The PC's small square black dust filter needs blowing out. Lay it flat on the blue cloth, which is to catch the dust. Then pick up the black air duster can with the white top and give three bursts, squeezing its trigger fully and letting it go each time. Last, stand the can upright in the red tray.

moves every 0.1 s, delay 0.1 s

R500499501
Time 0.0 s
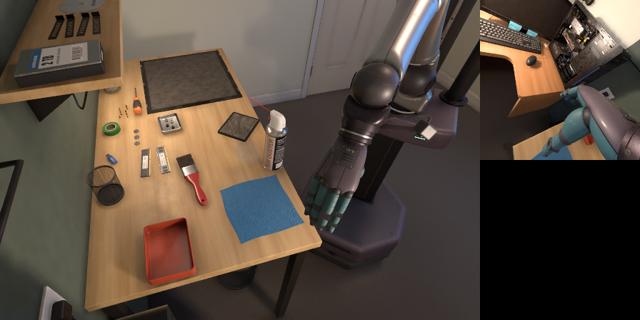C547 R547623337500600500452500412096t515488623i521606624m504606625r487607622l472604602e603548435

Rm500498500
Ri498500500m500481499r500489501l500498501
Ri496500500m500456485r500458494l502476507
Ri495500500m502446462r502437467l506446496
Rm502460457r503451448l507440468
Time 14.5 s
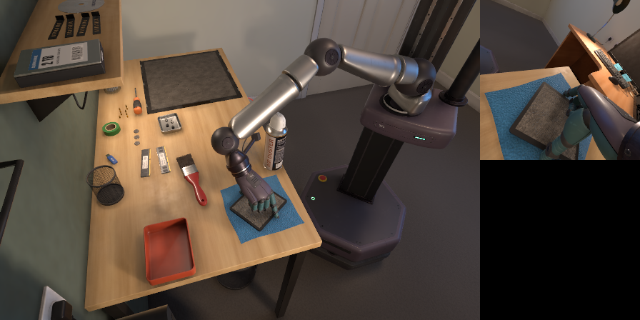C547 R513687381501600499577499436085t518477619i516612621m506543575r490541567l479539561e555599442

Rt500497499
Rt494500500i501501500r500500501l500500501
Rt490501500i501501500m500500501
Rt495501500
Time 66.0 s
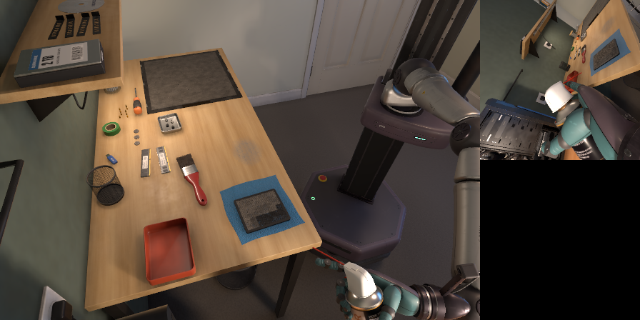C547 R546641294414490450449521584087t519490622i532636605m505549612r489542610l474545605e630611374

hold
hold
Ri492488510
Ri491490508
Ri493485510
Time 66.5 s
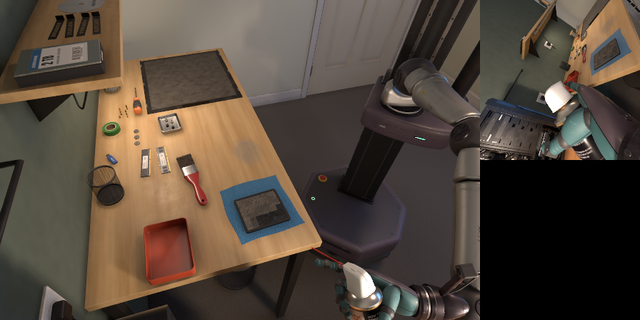C547 R546641294414490450449521584084t519490622i527630611m505549612r489542610l474545605e630611374

Ri498484509
Ri501483508
Ri503483507
Ri503482506
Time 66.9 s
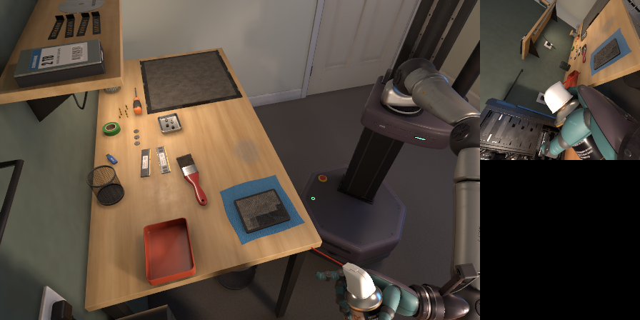C547 R546641294414490450449521584074t519490622i524609623m505548612r489542610l474545605e630611374

Ri503482505
Ri504481504
Rt492502500i503481503
Ri502481502
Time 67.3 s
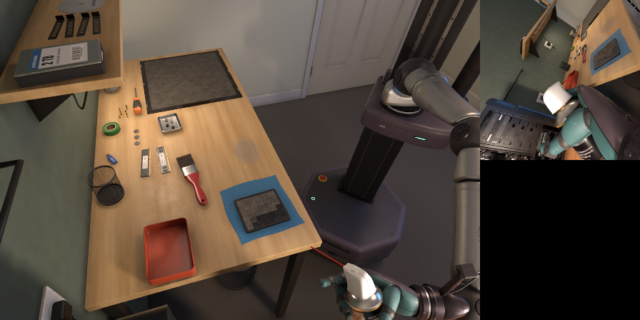C547 R546641294414490450449521584067t521489621i529595627m505548612r489542610l474545605e630611374

Ri499482502l507489493
Rt492502500
Ri494500500
Ri492499500l506488493
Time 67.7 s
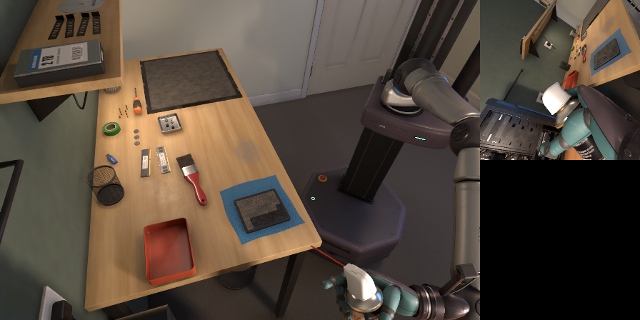C547 R546641294414490450449521584066t520489621i531592628m505548612r489542610l475546605e630611374

Rl506488493
hold
Rl506488493
Ri498497500m500493493
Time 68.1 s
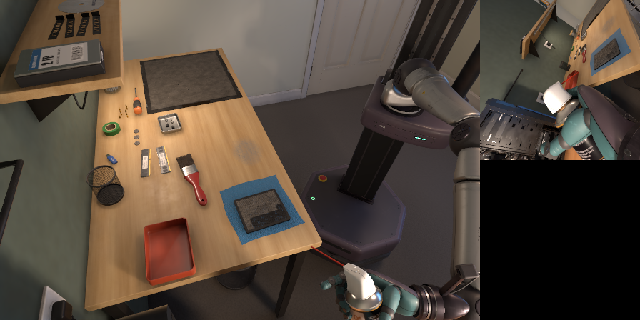C547 R546641294414490450449521584067t520489621i524594627m505548612r489542610l474546605e630611374

Rt492502500i498498500r502490490
hold
hold
hold
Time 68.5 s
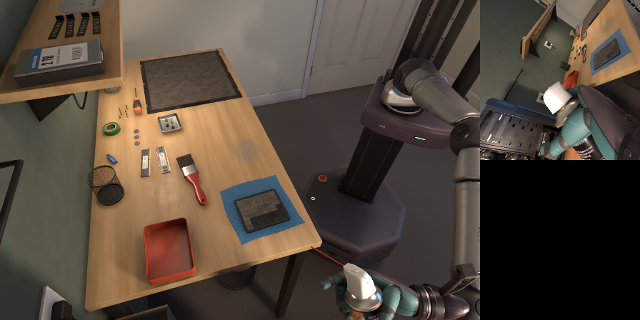C547 R546641294414490450449521584068t520488621i523595627m505548612r489542610l474546605e630611374

Ri498495500l507488493
Ri498492500
Ri499493500
Ri500497500
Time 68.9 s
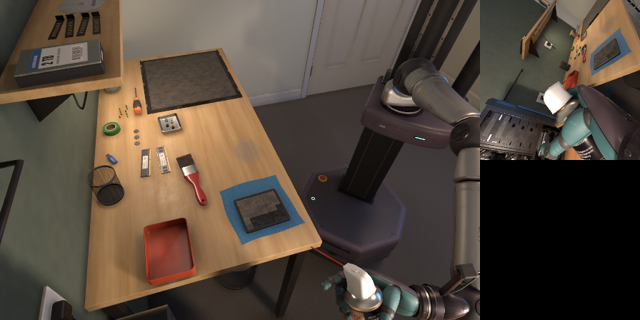C547 R546641294414490450449521584066t520488621i522591626m505548612r489542610l474546605e630611374

Ri500500501
hold
Ri499497501
hold
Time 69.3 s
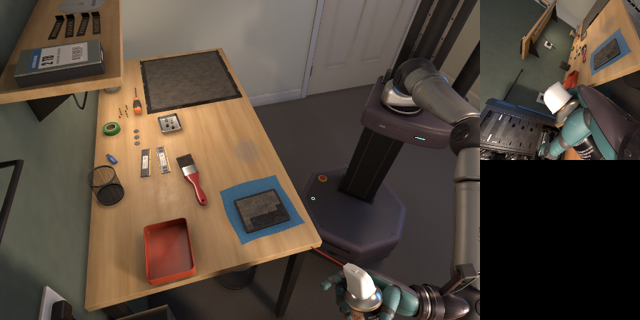C547 R546641294414490450449521584068t520488621i522594627m505548612r489542610l474546605e630611374

hold
Ri499493500
Ri499482500
hold
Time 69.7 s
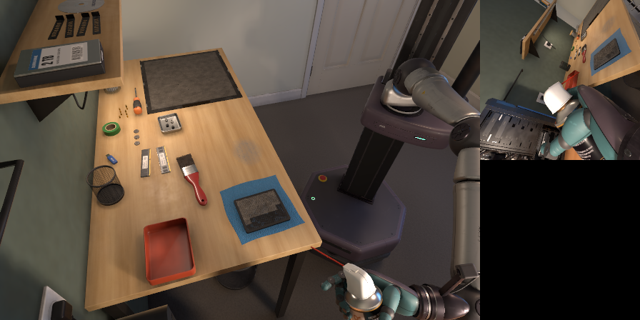C547 R546641294414490450449521584066t520488621i522590626m505548612r489542610l474546605e630611374

Ri499491501
Ri500500501
Rt492502500i500502501m501492492r502489489
Ri500499500
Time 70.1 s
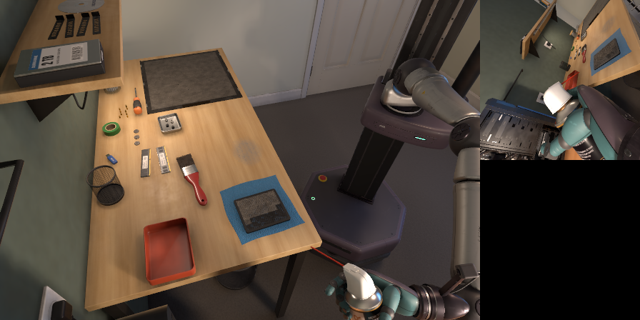C547 R546641294414490450449521584063t519488621i522584627m505548612r489542610l474546605e630611374

hold
hold
hold
Ri500507500
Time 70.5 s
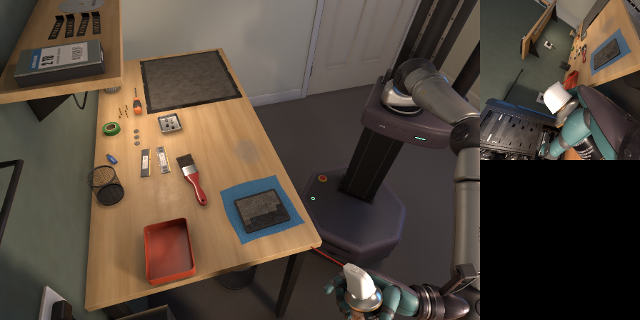C547 R546641294414490450449521584063t519488621i522585627m504548612r489542610l474545605e630611374

Ri500509499
Ri502518496
Ri502518495
Ri503517494
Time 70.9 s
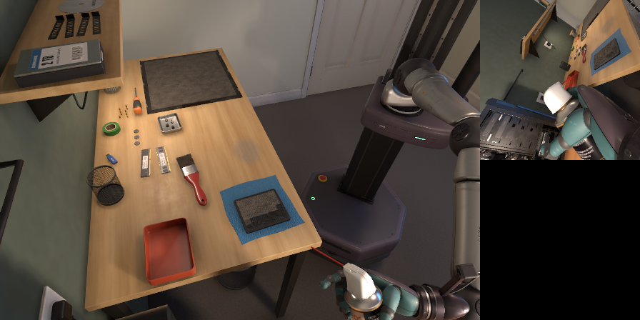C547 R546641294414490450449521584072t519488621i524603624m504548612r489542610l474545605e630611374

Ri503517492
Ri503516491
Ri501515489
Ri500512491
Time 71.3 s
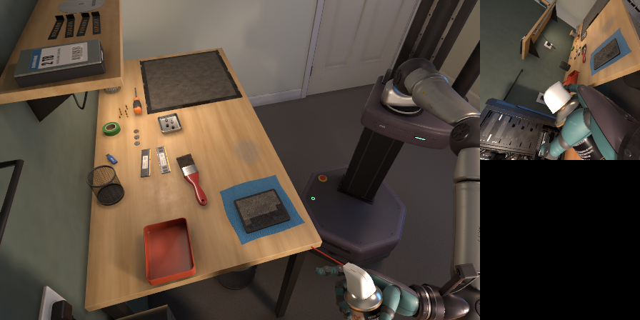C547 R546641294414490450449521584084t519488621i528627613m504548612r489542610l474546605e630611374

hold
hold
R491497506500499500500
R480495511501499500500
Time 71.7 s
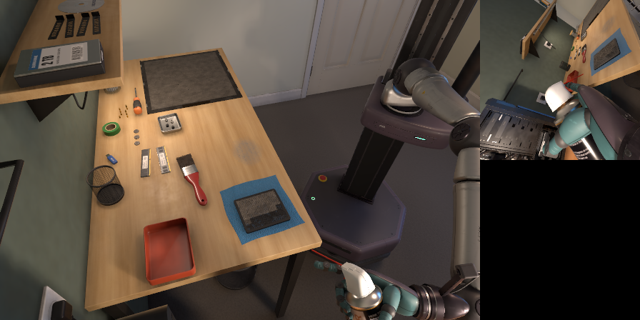C547 R546641294414490450449521584086t516489621i527634607m505547611r490540608l474541603e630611374

R464493519503497502500
R453492524505495504500
R445491529507493507500e485482505
R442490530508491508500e484485505
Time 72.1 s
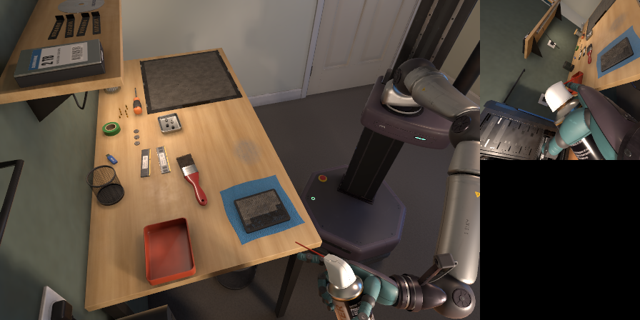C547 R533639300417488446445515582087t517489621i527634607m505547611r490540608l474541603e626605375

R441490531509490509500e482489505
R441491531510490509500
R441491531510490509500
R441491530510490509500
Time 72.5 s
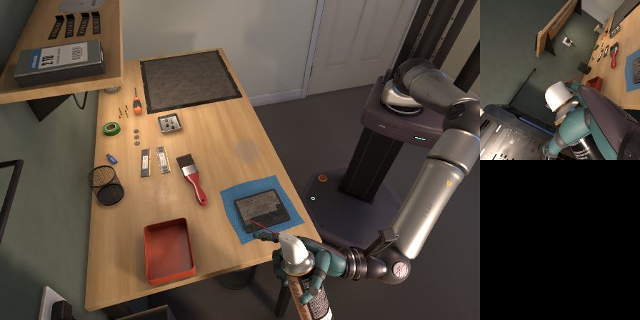C547 R513636310425485435435499576087t517489621i527634607m505547611r490540608l475541603e620602377

R440491531510490509500
R441491531510490509500
R441492531510490509500e464520506
R441493530510490509500i499496503e458523509
